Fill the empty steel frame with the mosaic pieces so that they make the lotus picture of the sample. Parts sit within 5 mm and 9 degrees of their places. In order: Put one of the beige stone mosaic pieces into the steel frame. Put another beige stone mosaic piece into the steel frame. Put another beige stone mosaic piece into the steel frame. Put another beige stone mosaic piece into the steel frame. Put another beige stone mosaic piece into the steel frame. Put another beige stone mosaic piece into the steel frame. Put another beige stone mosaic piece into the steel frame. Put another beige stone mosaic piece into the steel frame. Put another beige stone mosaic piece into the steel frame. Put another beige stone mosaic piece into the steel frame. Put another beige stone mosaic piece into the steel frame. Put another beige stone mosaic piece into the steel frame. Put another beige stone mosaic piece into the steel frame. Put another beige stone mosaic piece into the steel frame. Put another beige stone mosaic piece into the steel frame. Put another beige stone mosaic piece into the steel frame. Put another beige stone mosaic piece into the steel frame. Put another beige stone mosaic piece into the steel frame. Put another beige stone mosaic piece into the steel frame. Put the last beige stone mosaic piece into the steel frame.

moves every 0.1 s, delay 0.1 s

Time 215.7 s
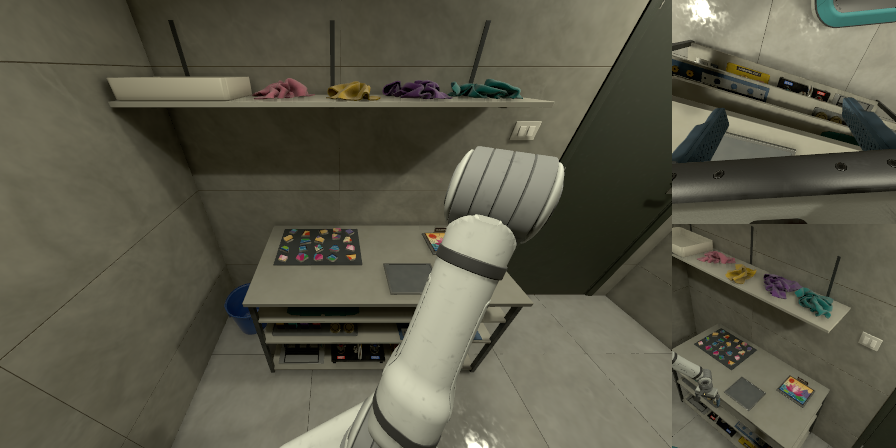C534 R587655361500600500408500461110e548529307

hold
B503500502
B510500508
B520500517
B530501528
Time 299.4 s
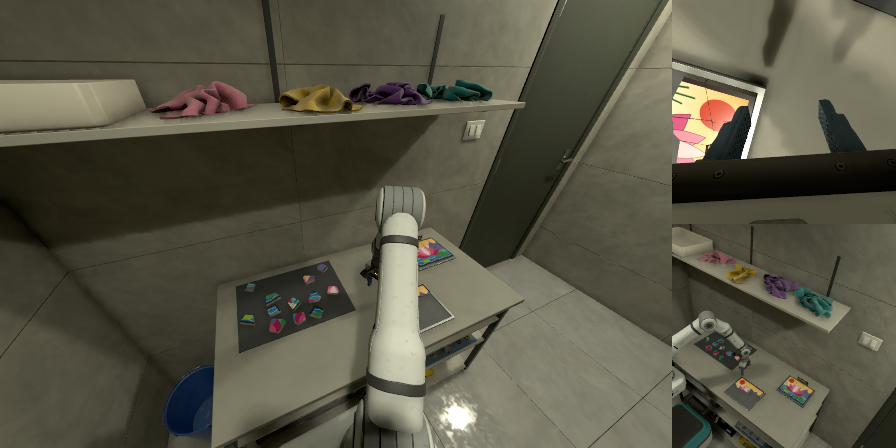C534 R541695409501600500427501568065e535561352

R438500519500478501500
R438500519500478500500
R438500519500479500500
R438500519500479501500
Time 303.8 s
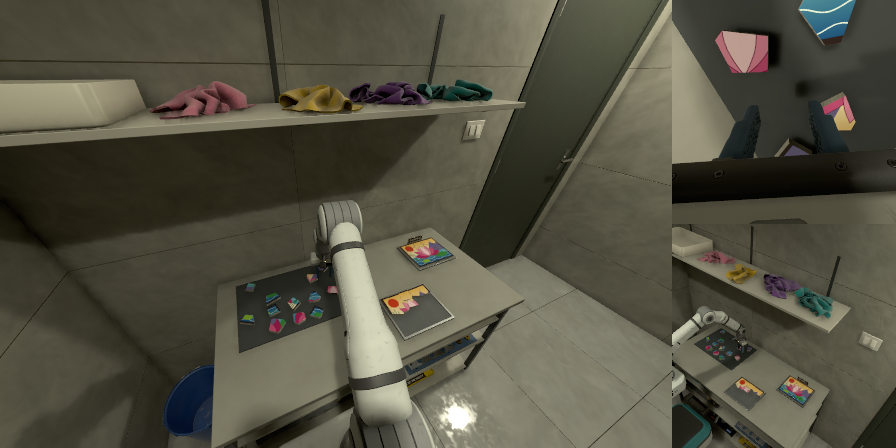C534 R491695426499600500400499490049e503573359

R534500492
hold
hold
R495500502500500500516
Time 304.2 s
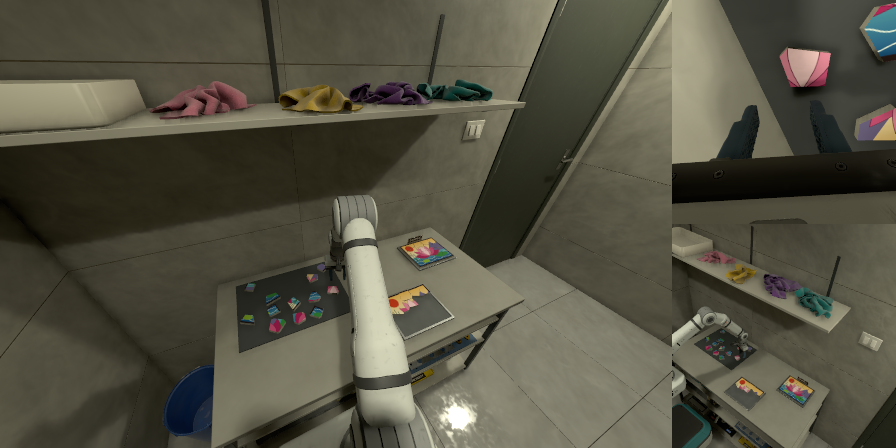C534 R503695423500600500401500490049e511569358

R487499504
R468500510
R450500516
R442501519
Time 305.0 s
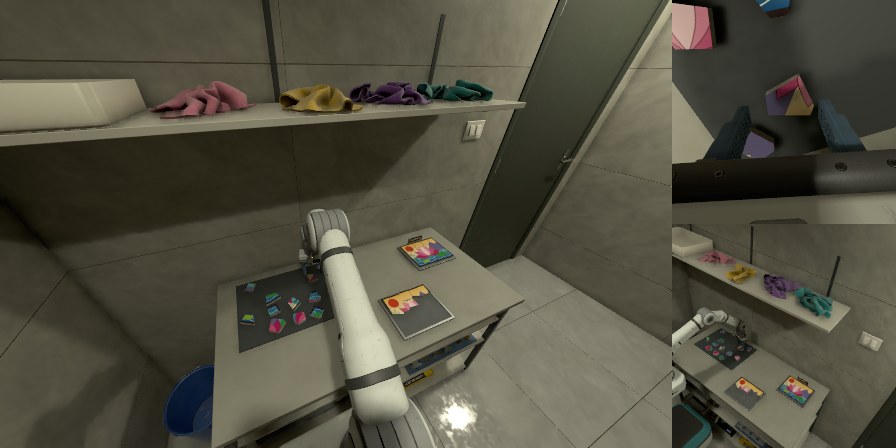C534 R474695433500600500401500490065e496580361

hold
hold
hold
R501504500
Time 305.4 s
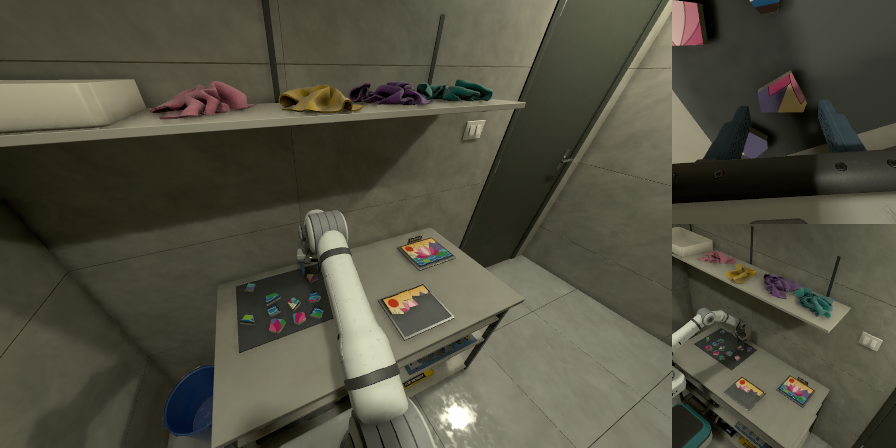C534 R473695434500600500401500490065e495582361

R501509500
R501514500
R500515500
R500514500
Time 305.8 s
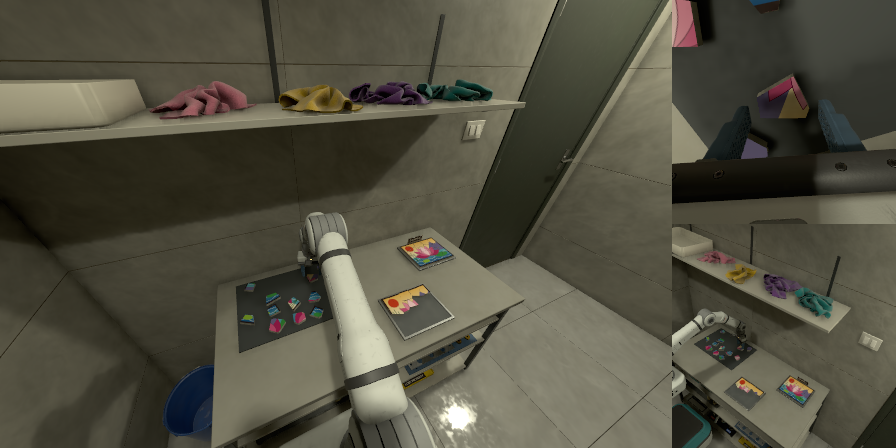C534 R473699434500600500401500490065e495584362

R500511500
R500506500
R500502500
hold
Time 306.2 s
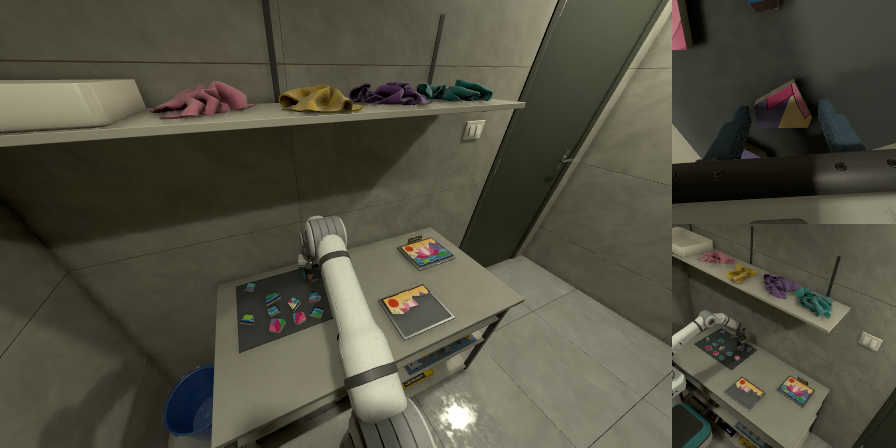C534 R473704434500600500401500490065e494587363

R500500500500500499484
hold
R500500500500500500500
hold
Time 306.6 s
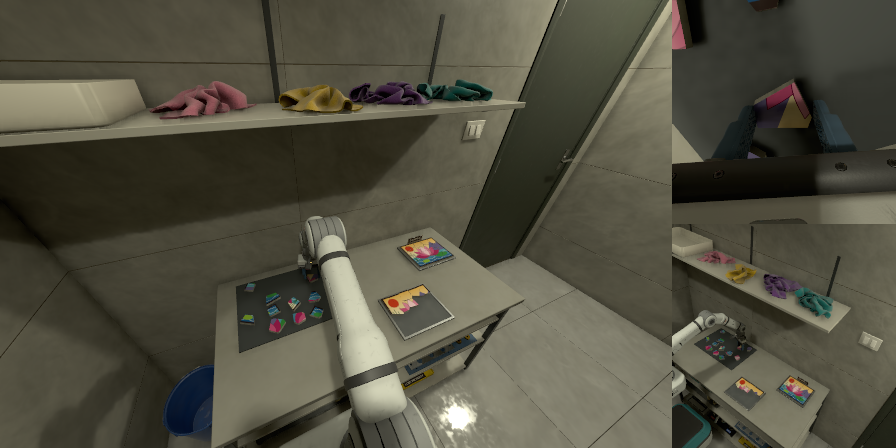C534 R473704434501600500401501490053e494587363

hold
hold
R500496499500500500493
R501492499500500500504
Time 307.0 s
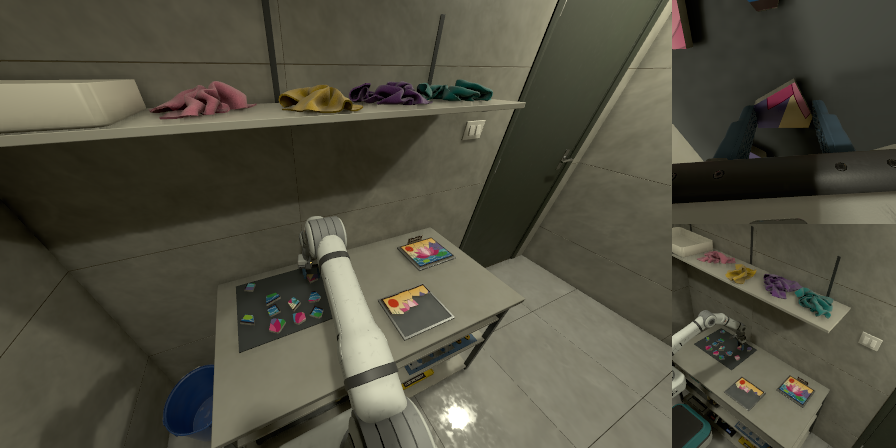C534 R473704434500600500401500490053e494587363

R506484498
R514479496
R531481492
R546488488
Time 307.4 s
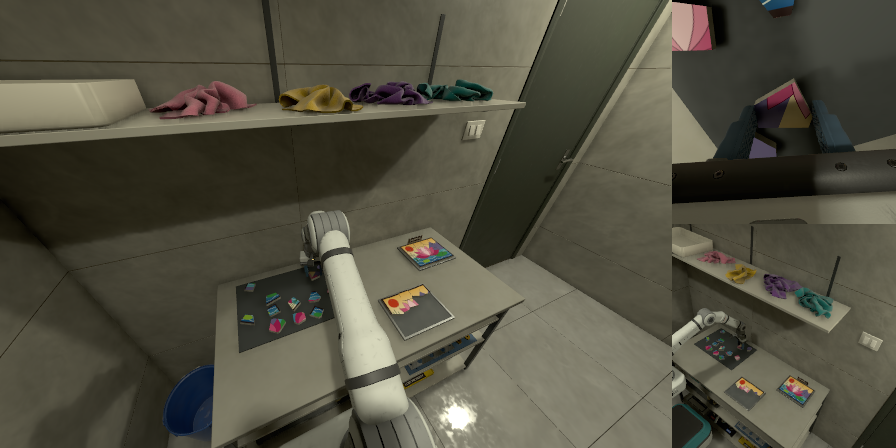C534 R477697433500600500401500490053e496582361

R556494485
R559498484500499500500
R560500484
R561500484
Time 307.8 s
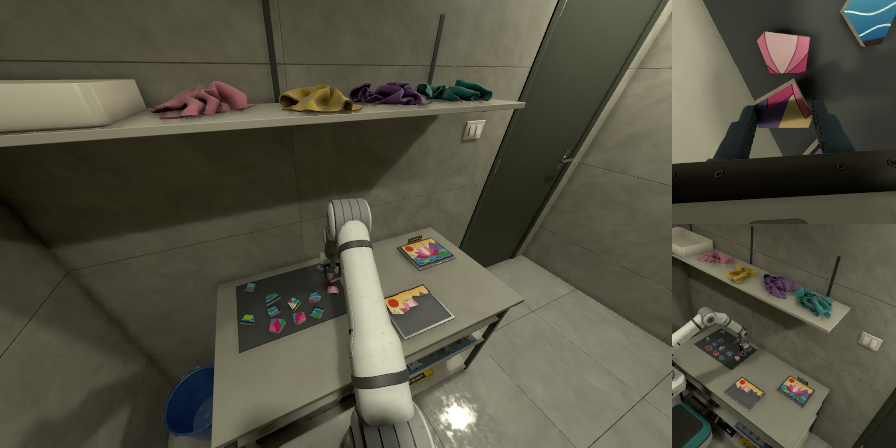C534 R501695426500600500401500489053e508572359

R561499484
R561499483
R560500483
R560500483
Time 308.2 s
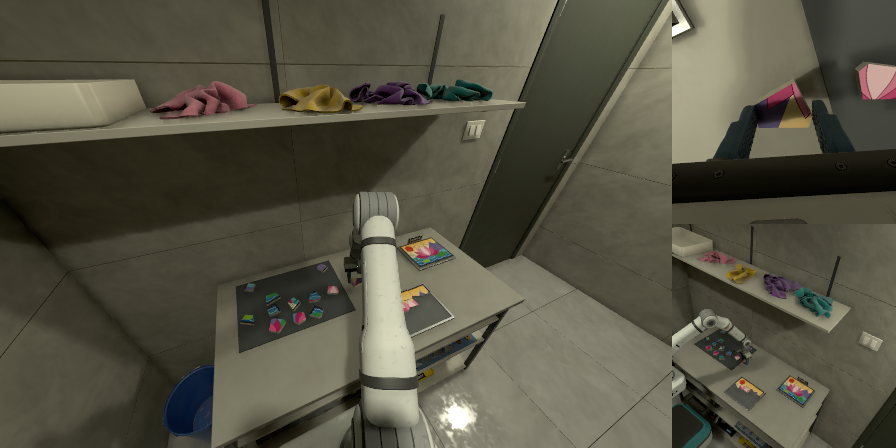C534 R527695419500600500401500489053e523566357

R560499484500499499500
R561499484
R561500483
R561500483
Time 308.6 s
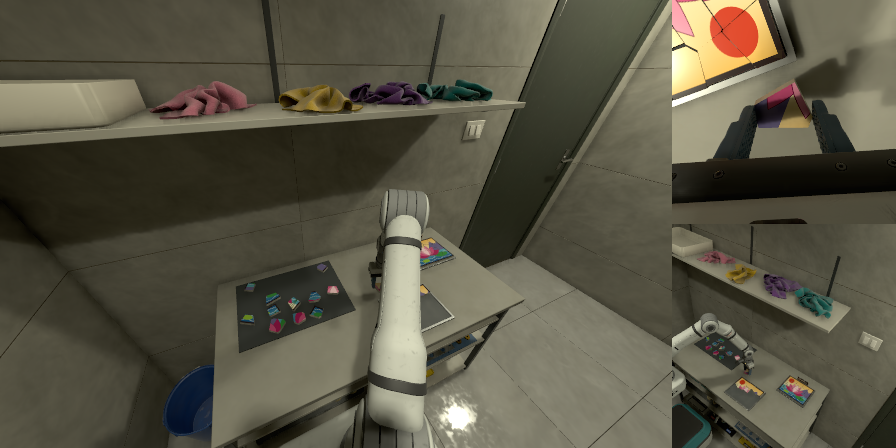C534 R553695412500600500401500488053e538564354

R560501484
R559503484
R556506485499499500500
R549508487
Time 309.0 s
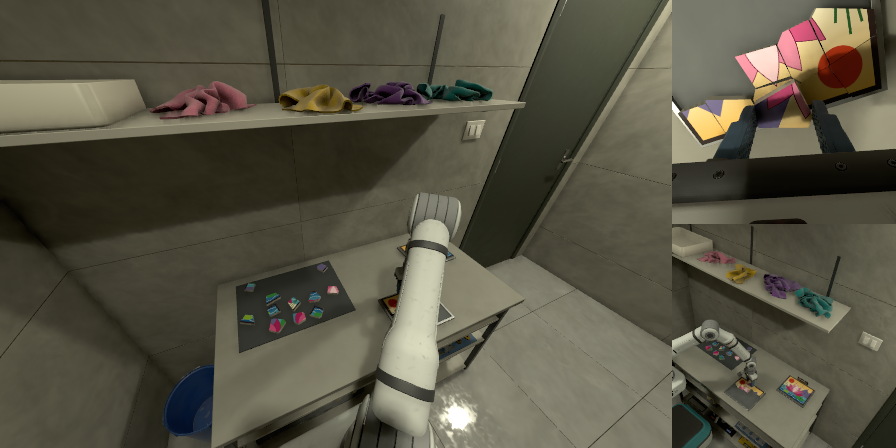C534 R578696405500600500401500488053e553564350

R534507491500500499500
R518504495
R507501498
hold
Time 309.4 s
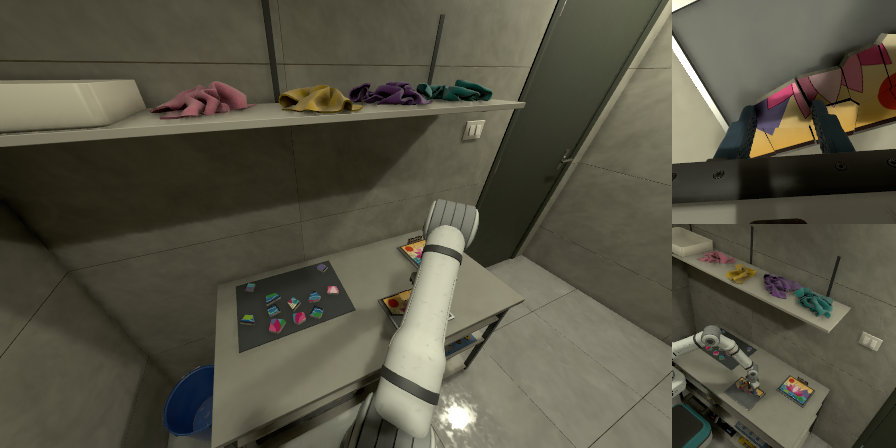C534 R591698401500600500401500487053e562568348

hold
hold
hold
hold
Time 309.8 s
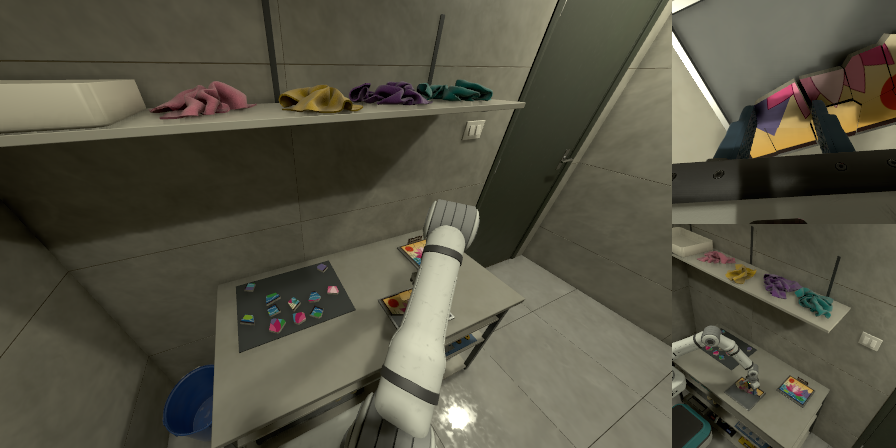C534 R591698401500600500401500488053e562568348

R499501500
R499502500
R500503500
R500504500
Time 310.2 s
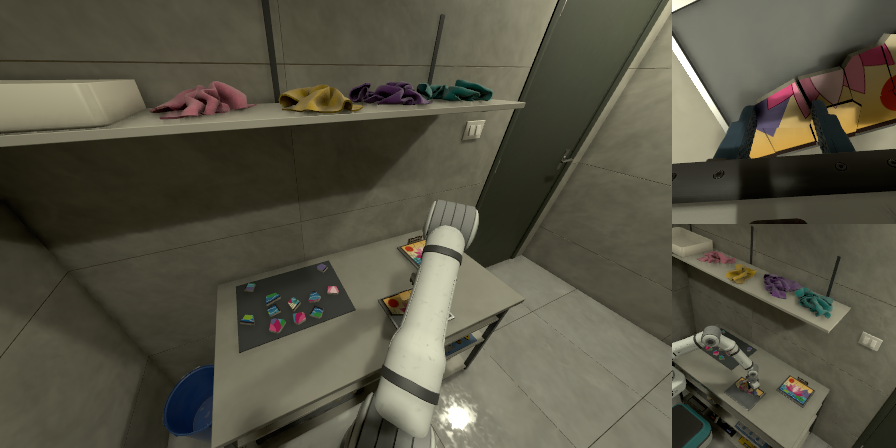C534 R591699401500600500401500488053e562568348

R499505500
R498505501
R498504501
hold
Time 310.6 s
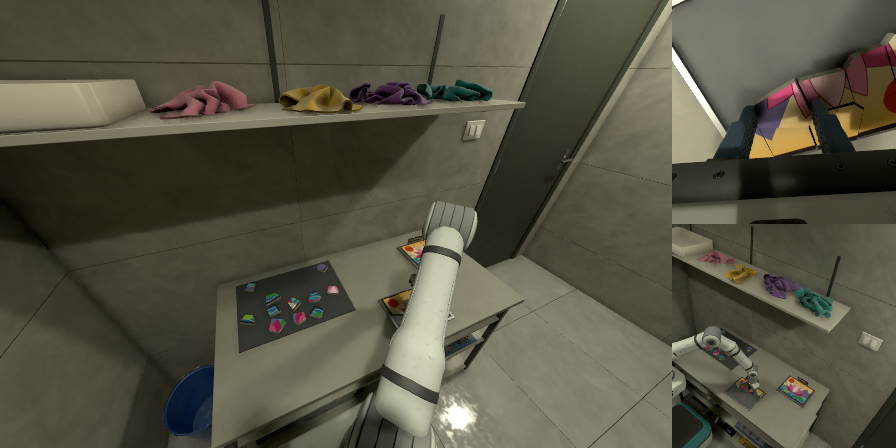C534 R590701402501600500401501488053e562570349

R499501500
R500501500500500500510
R500501500500500500506
hold
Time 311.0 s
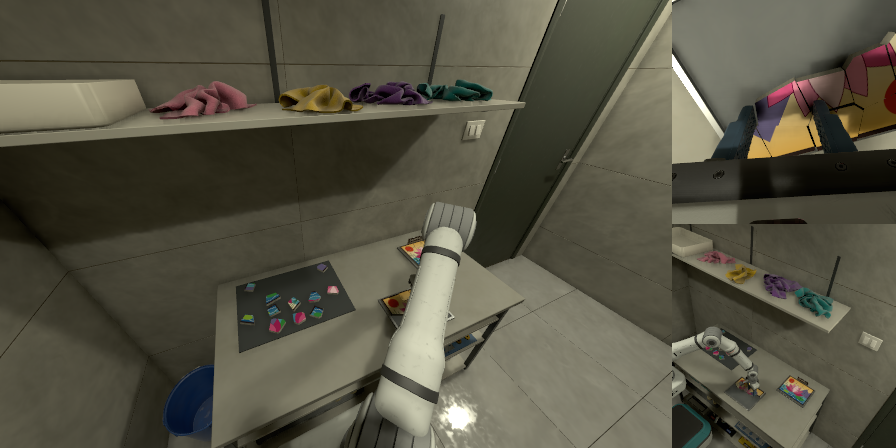C534 R590702402501600500401501488060e562570350

hold
hold
hold
R500497500
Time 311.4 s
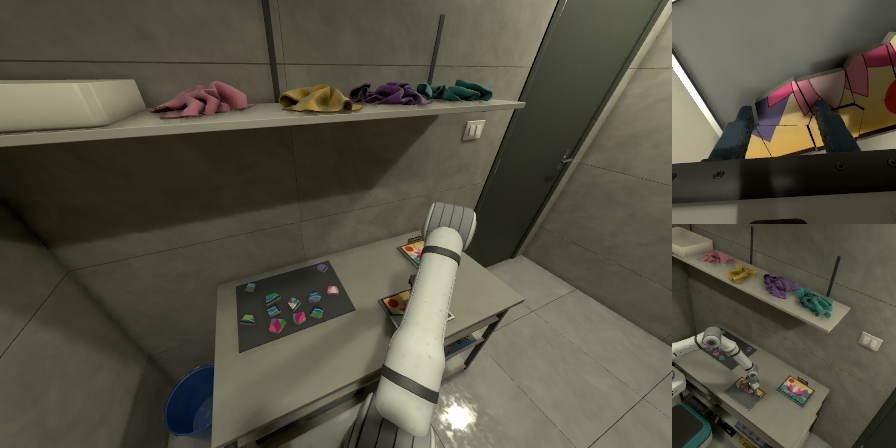C534 R590702402501600500401501488059e562570350

R498494501
R489487504500502500500
R477483510500504500500
R461485517500507500500
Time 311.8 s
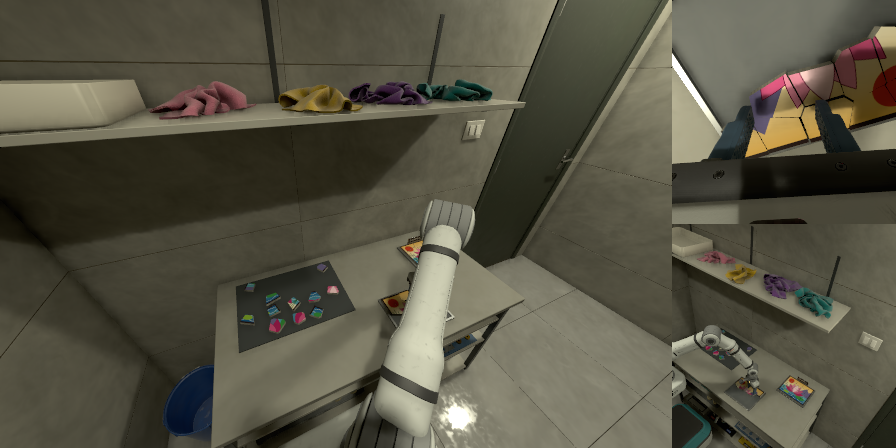C534 R587698403500600500401501490059e560568349

R449491522500509500500
R442496525500510500500
R441498526500511501500
R441500527500511501500
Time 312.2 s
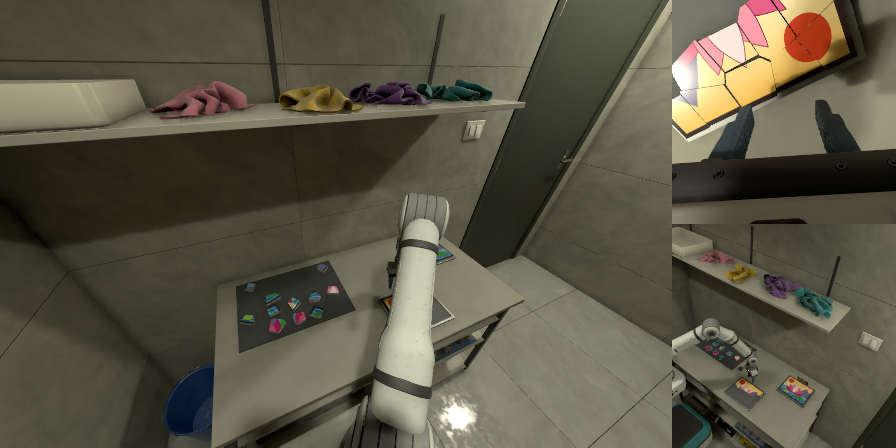C534 R565695413501600500400501503059e548566353

R441500527500511501500
R440500526500511500500
R440500526501511500500
R440499526501511501500
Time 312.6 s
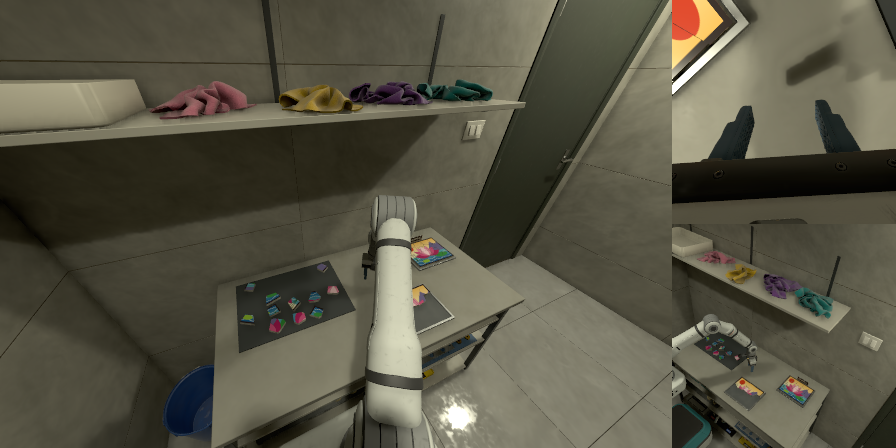C534 R540695424501600500402501519059e534569358

R441500526500511501500
R441500526500511500500
R441500526500511500500
R441499526501510501500
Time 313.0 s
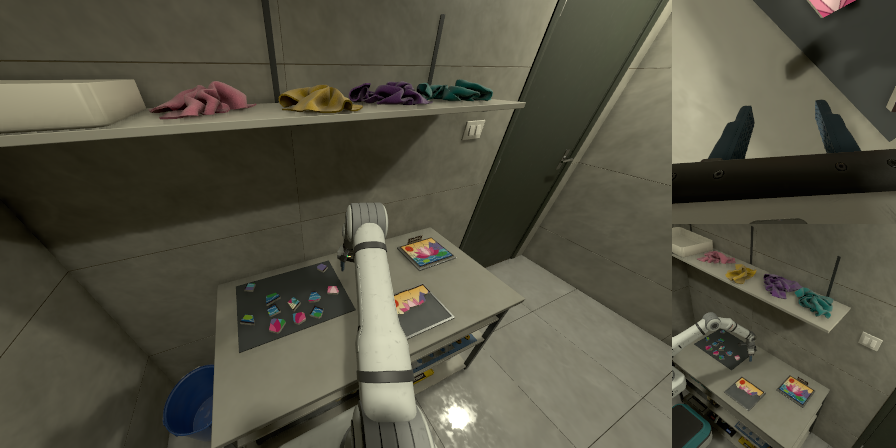C534 R514695436501600500406501535059e519576362

R442500526501510501500
R445501524500510501500
R451501521500509500500
R467500515501506500500
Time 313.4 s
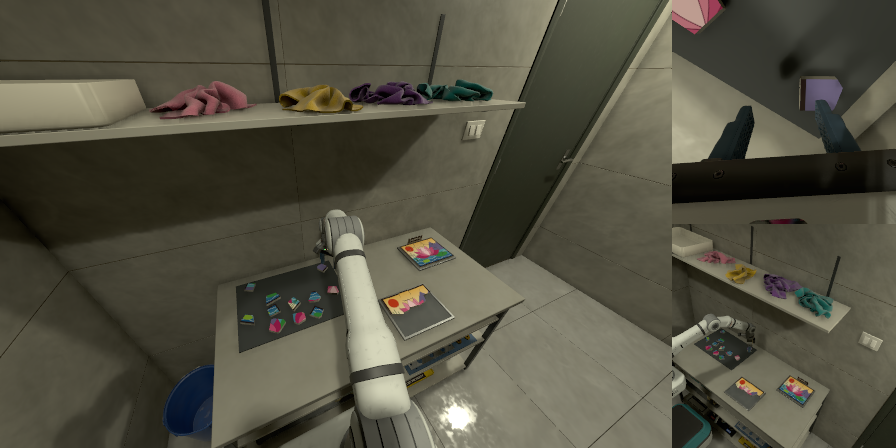C534 R490695446500600499413500549059e506588366

R483500508501503501500
R494500503
hold
R500499500500500500500
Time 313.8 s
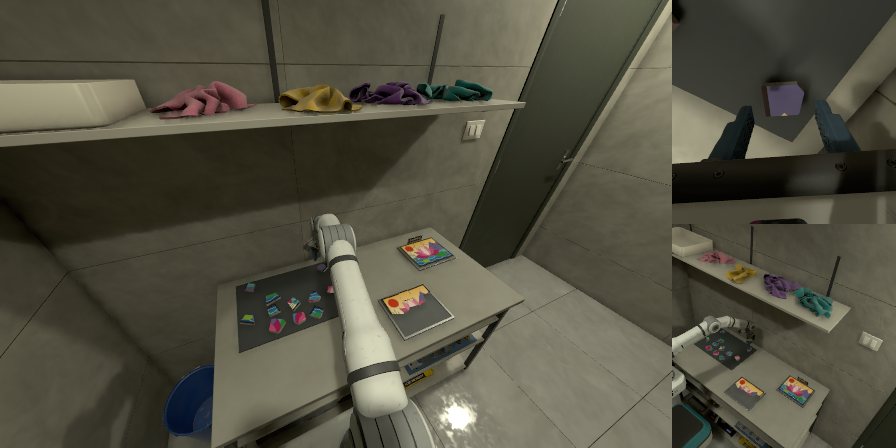C534 R483695450500600500415500553059e501596367

hold
hold
R500504500
R500509500
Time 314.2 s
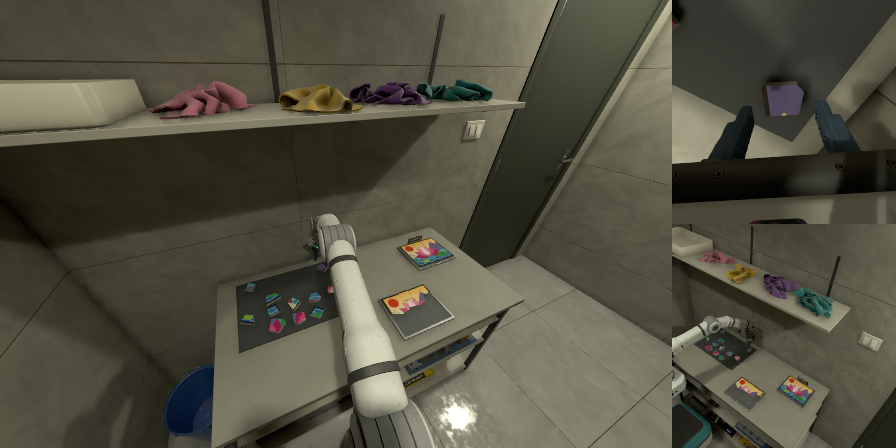C534 R483695450500600500415500553059e501596367

R500514500
R500516500
R500514500
R501510499
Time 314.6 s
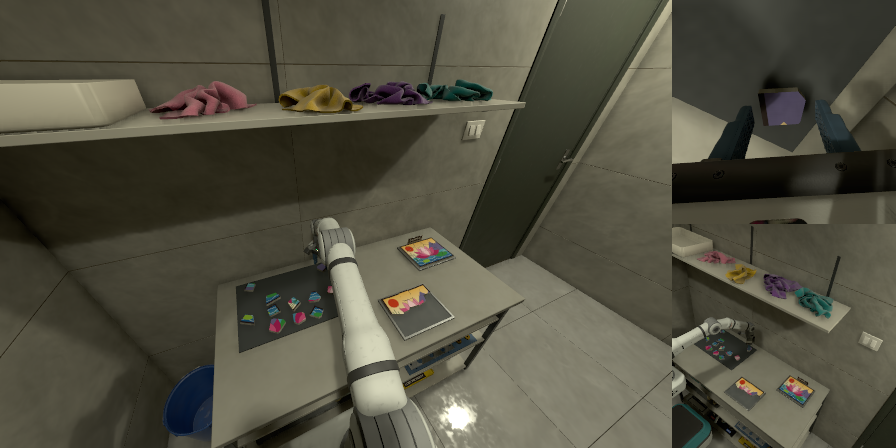C534 R483701450500600500415500553059e501599368

R501506500
R500502500
hold
R500500500500500500483
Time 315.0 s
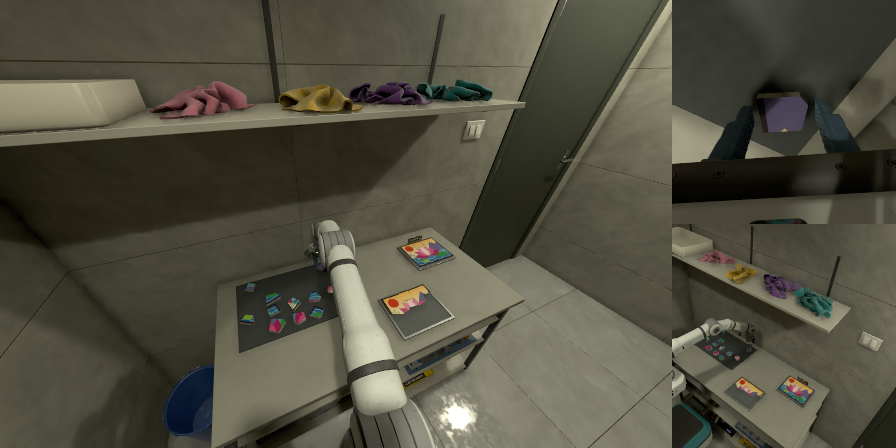C534 R483704450500600500415500553059e501602369

hold
hold
R500499499
hold
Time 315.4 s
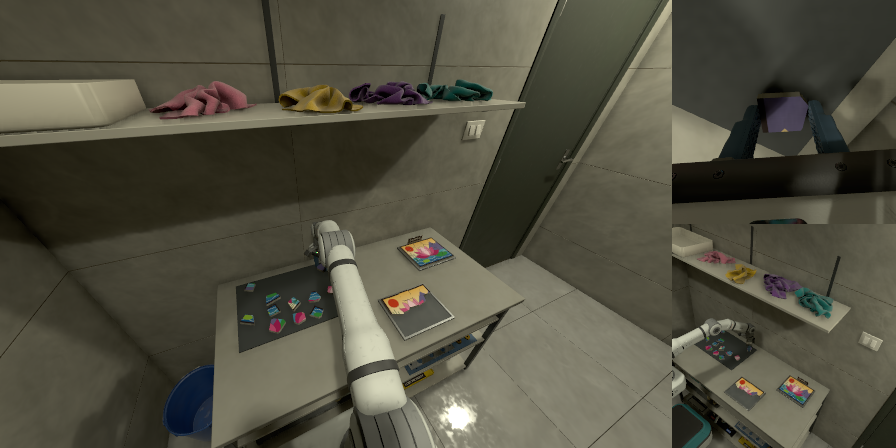C534 R484704450500600500415500553046e501602369

R500499500500500500493
hold
hold
R500496500
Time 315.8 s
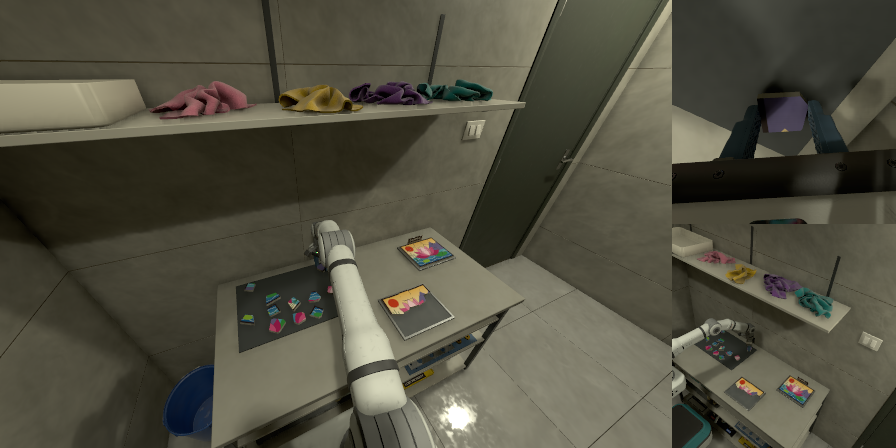C534 R483704450500600500415500553045e501602369

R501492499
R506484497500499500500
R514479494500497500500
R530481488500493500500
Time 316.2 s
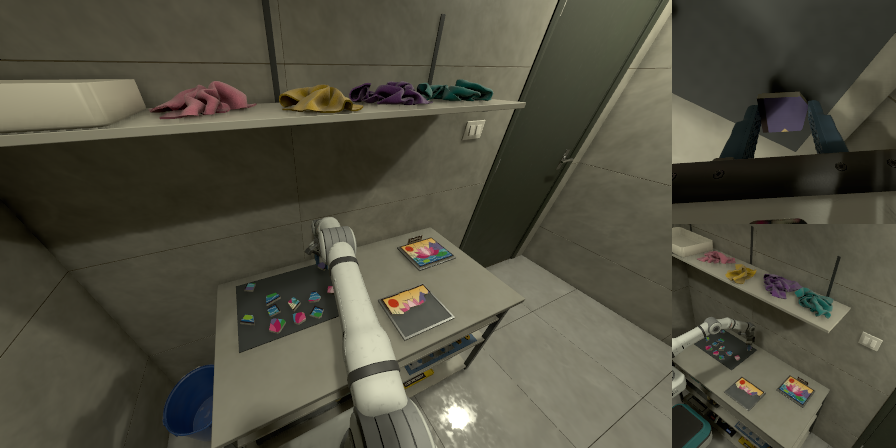C534 R485699449500600500414500552045e502598368

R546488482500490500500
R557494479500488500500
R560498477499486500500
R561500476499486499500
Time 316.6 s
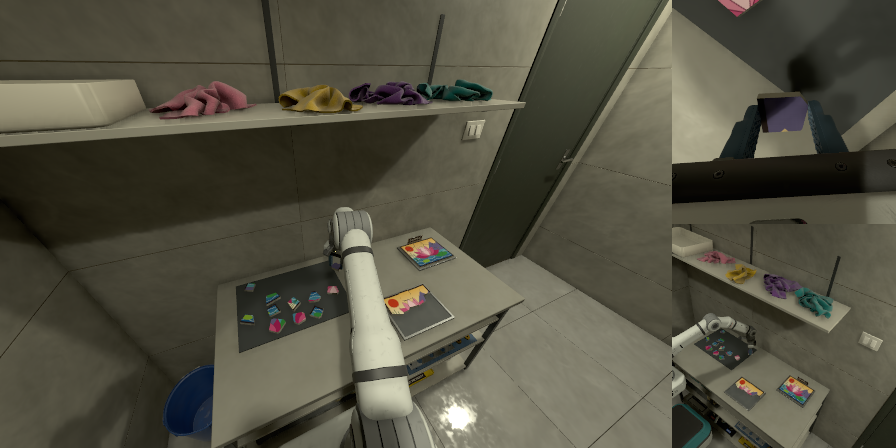C534 R505695441499600500407499538045e511584365

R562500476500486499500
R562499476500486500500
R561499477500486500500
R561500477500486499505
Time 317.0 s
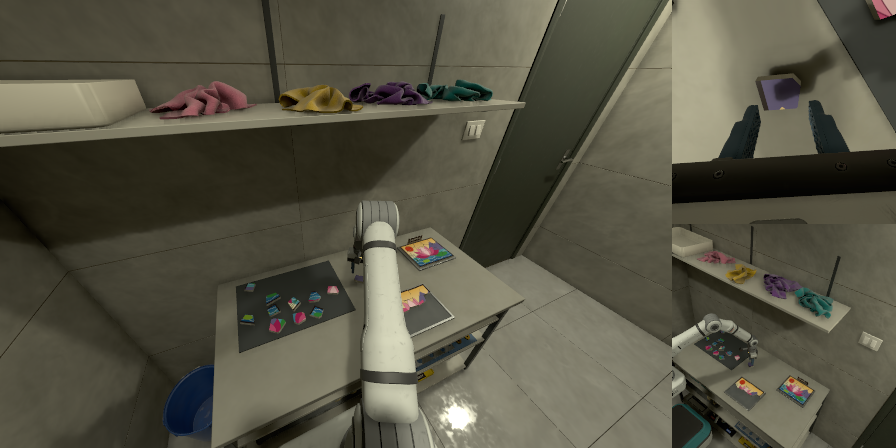C534 R531695431499600500402499518046e525574362

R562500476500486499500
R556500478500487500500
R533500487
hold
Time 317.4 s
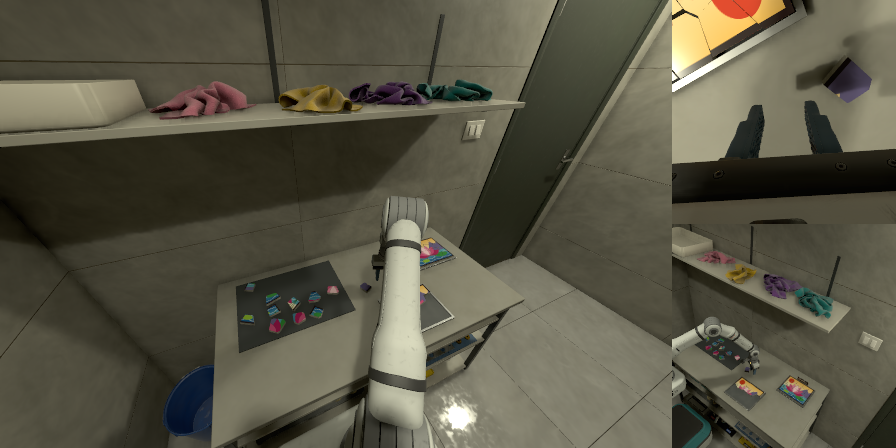C534 R555695422499600501400499499039e540570357

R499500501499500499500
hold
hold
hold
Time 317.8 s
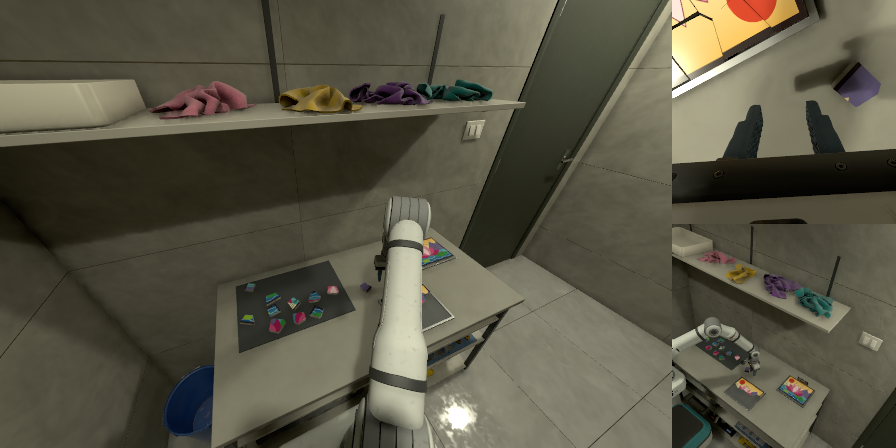C534 R556695421500600500400500498041e541570357

R496500500500501500523
R491500499
R479500498500504500500
R467500497500506500500
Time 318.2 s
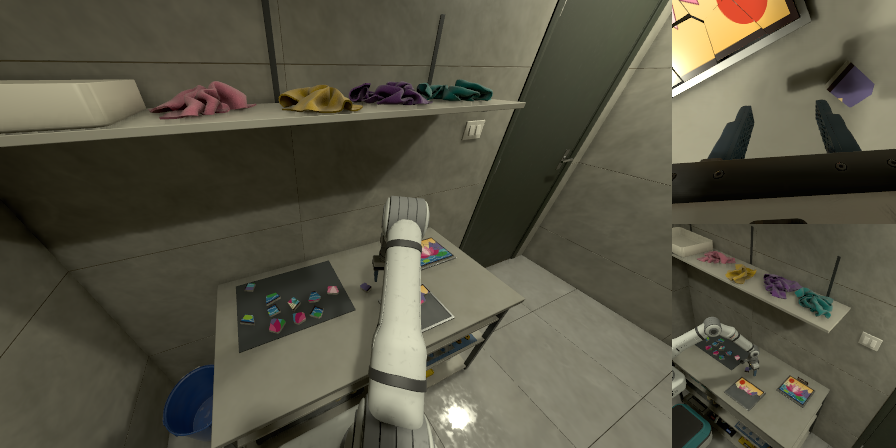C534 R553695421500600500400500500063e540569357

R460500497500507500500
R462500497500506500500
R474501497500504500500
R486501498500503500500
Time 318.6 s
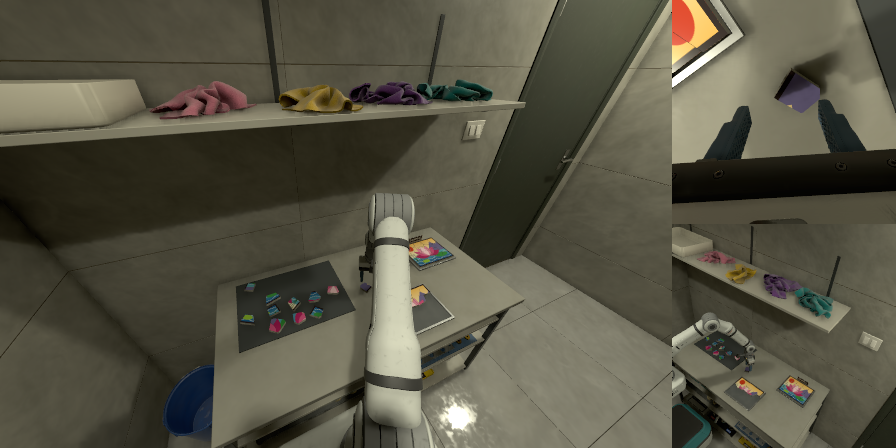C534 R538695420500600500400500509064e532567357

R494500499
hold
hold
R501500500
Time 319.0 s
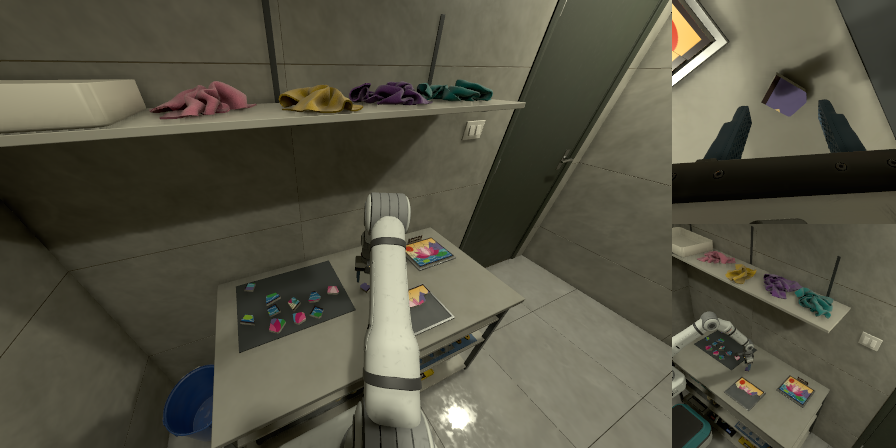C534 R535695420500600500401500511064e529567357

hold
hold
R500504500
R500510500500499500500
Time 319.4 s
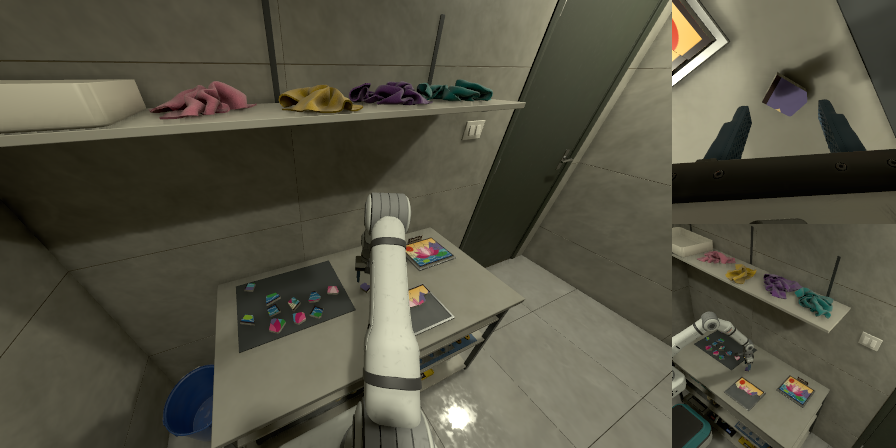C534 R535695420500600500401500511064e530567357

R500516501
R500518501
R500516500
R500512500
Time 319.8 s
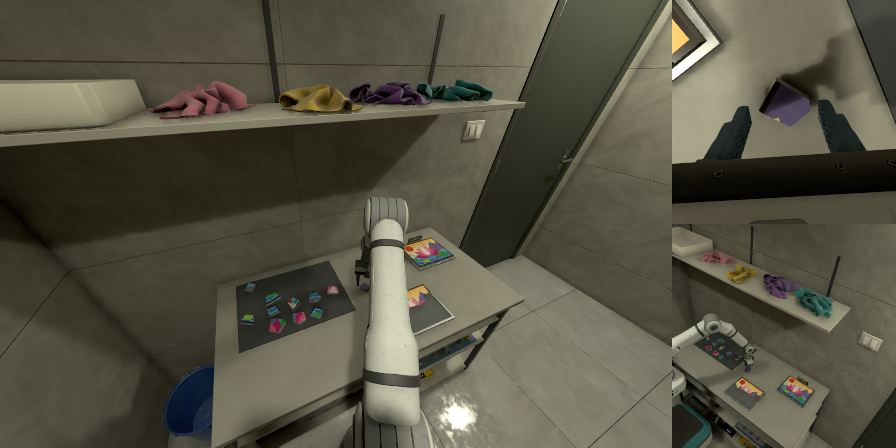C534 R535702420500600500400500510064e530571359

R501507500
hold
R500501500
R500500500500500500484
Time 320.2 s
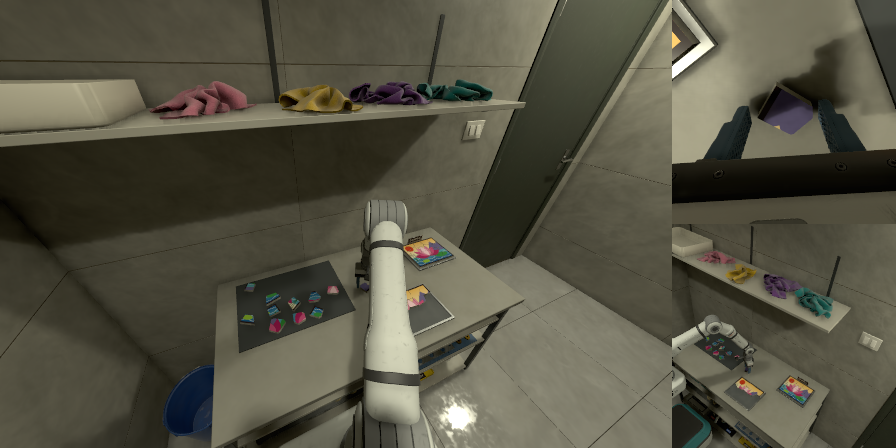C534 R536705420500600500400500510064e530574361

hold
hold
hold
hold
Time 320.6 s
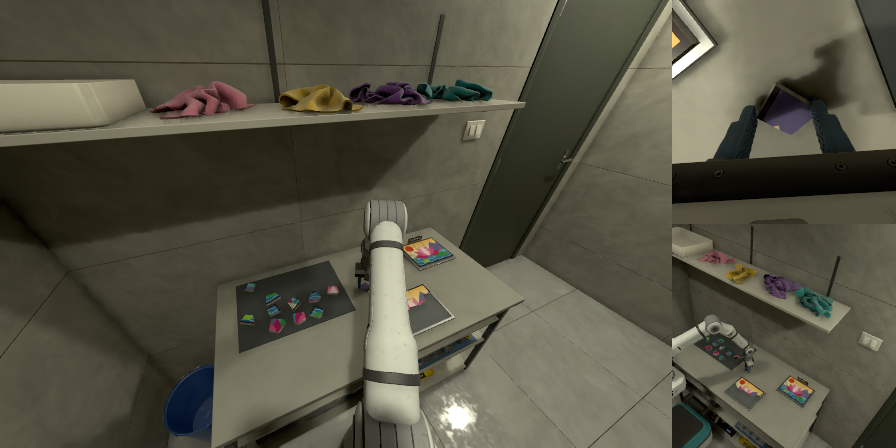C534 R536705420500600500400500510052e530574361

hold
R500496500500500500494
R501490499500499500500
R507482498500496500500
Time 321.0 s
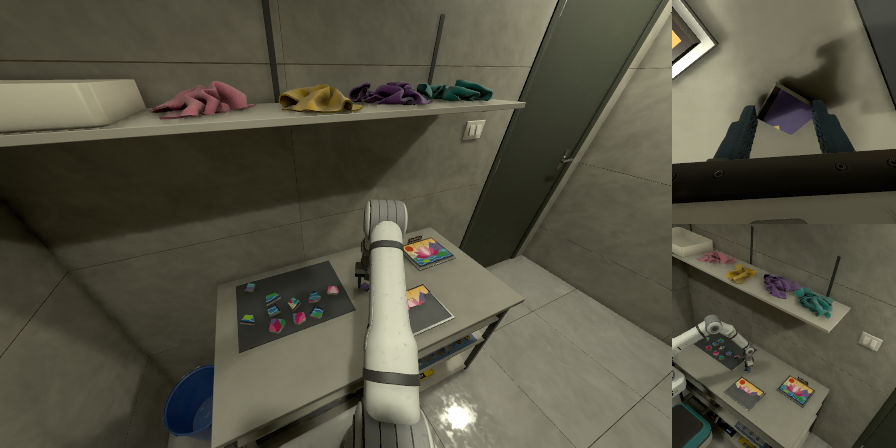C534 R536704420500600500400500510052e530573361

R517476496500492500500
R533478492500485500500
R547486488500478500500
R557495486500474500500
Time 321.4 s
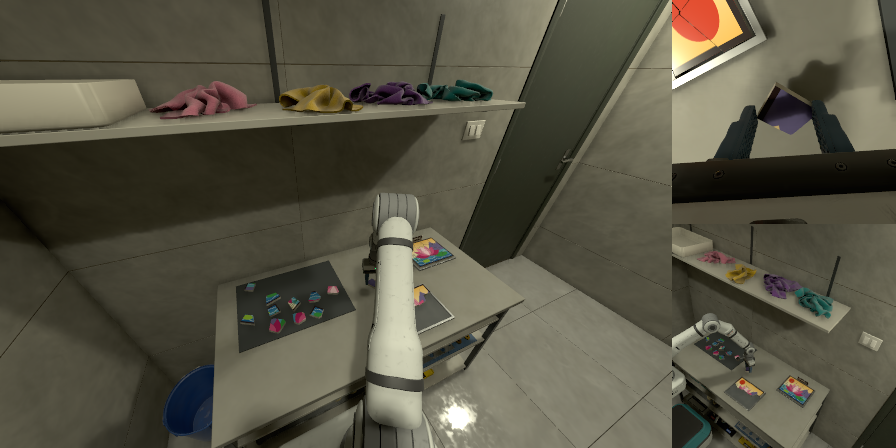C534 R546695417500600500400500493052e534567357

R560498487500473500500
R561499486500472500500
R561500486500472499500
R561501485500471499500
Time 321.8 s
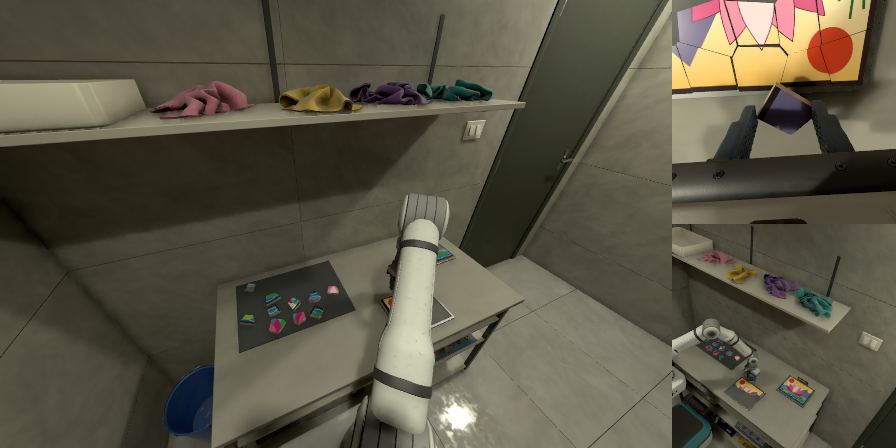C534 R571695411499600500411499454052e548566353

R560503485500472499500
R556506487500474500500
R549508489500477500500
R534506492500484499500
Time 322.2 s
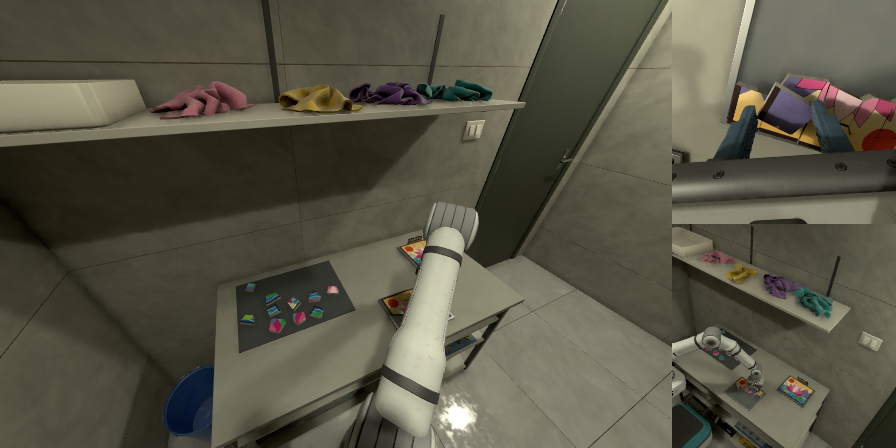C534 R596697406499600500436500423052e563570349

R518504495500491499500
R507501499500496499500
hold
hold
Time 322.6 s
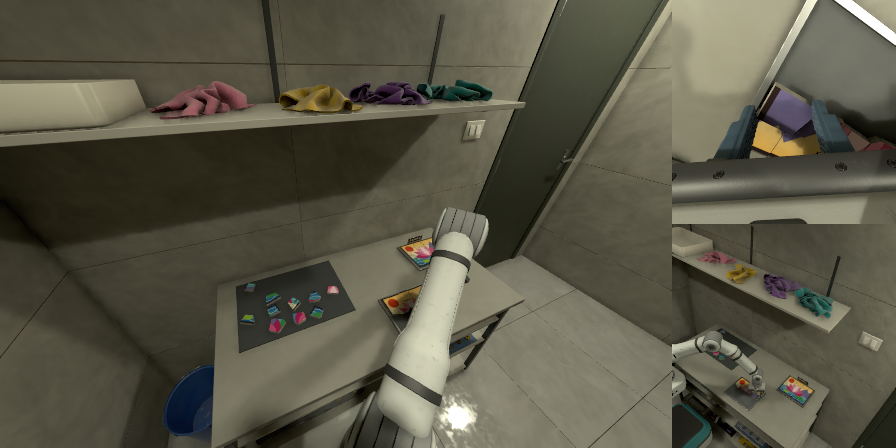C534 R603698404500600500446500416052e568573348

hold
hold
hold
R500501500499500499500
